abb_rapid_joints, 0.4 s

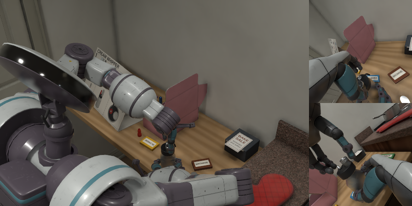R joints 80 15 -124 108 -12 -100 -162, 585 105 68, 73 56 -38, 61 -79 0, 59, tips 22 17 153, 30 97 155, 6 96 154. L joints 100 35 -107 118 52 -101 138, 599 110 174, 2 -1 -100, -63 -78 0, 71, tips 22 -13 153, 34 -104 155, 9 -103 155. Torso joints 541. Base. Camera -280 -701 1299, 56 57 -60, 69 -72 -3
T_ROB_R: MoveAbsJ [79.5,14.9,-123.8,108.4,-12.3,-100.2,-161.7], vmax, fine, tool0;
T_ROB_R: g_MoveTo 59.5;
T_ROB_R: Set_thumb [21.7,16.7,153.3];
T_ROB_R: Set_index [29.7,96.7,154.7];
T_ROB_R: Set_middle [6.4,96.5,154.4];
T_ROB_L: MoveAbsJ [99.7,34.9,-107.2,118.5,52.1,-101.4,138.1], vmax, fine, tool0;
T_ROB_L: g_MoveTo 70.6;
T_ROB_L: Set_thumb [21.6,-12.5,153.1];
T_ROB_L: Set_index [33.5,-103.5,154.5];
T_ROB_L: Set_middle [9.1,-103.4,154.6];
Set_torso [541.5];
Set_base [0.0,0.0,0.0];

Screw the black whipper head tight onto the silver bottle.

T_ROB_R: MoveAbsJ [79.4,14.8,-123.8,108.4,-12.3,-100.2,-161.7], vmax, fine, tool0;
T_ROB_R: g_MoveTo 44.7;
T_ROB_R: Set_thumb [24.8,50.8,146.3];
T_ROB_R: Set_index [28.9,73.8,150.5];
T_ROB_R: Set_middle [6.9,84.1,151.7];
T_ROB_L: MoveAbsJ [102.8,26.4,-113.2,107.0,73.3,-104.2,166.6], vmax, fine, tool0;
T_ROB_L: Set_thumb [21.6,-12.6,153.1];
T_ROB_L: Set_middle [9.0,-103.2,154.6];
